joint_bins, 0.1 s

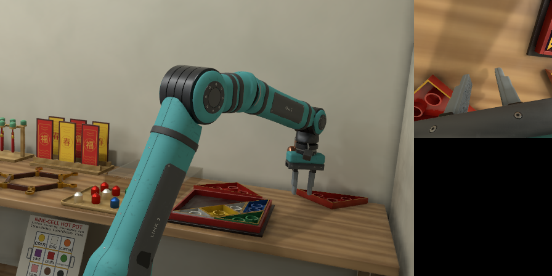R joints 7 22 83 0 76 -45, 861 -100 57, 0 0 -100, -61 79 0, 38. Camera -536 -620 468, 83 53 -18, 54 -84 7

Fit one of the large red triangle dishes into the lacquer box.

130 136 116 128 132 106 87
